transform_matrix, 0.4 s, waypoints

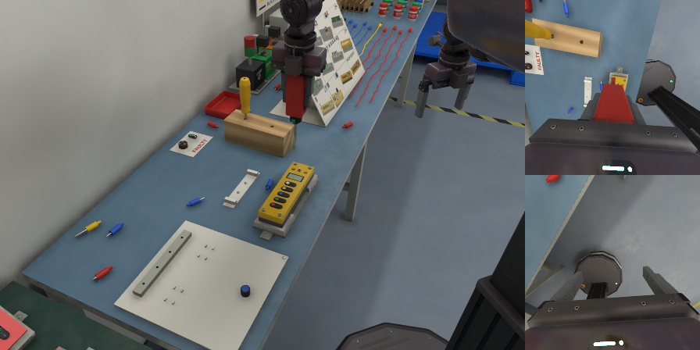R 402 -186 935, 0 0 -100, 0 -100 0, 110. L 449 191 1011, 0 0 -100, -67 -74 0, 42. Base. Camera -353 550 1493, 74 -25 -63, -33 -94 -1
right matrix: 1.000 0.000 -0.002 0.402 0.000 -1.000 -0.001 -0.186 -0.002 0.001 -1.000 0.935; gripper: 0.110
left matrix: 0.741 -0.672 0.000 0.449 -0.672 -0.741 0.000 0.191 0.000 0.001 -1.000 1.011; gripper: 0.042
base: 0.000 0.000 0.000

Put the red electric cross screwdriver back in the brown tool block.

right matrix: 1.000 0.000 -0.002 0.403 0.000 -1.000 0.000 -0.186 -0.002 0.000 -1.000 0.935
left matrix: 0.699 -0.715 -0.001 0.553 -0.715 -0.699 0.003 0.194 -0.003 -0.002 -1.000 1.037; gripper: 0.032
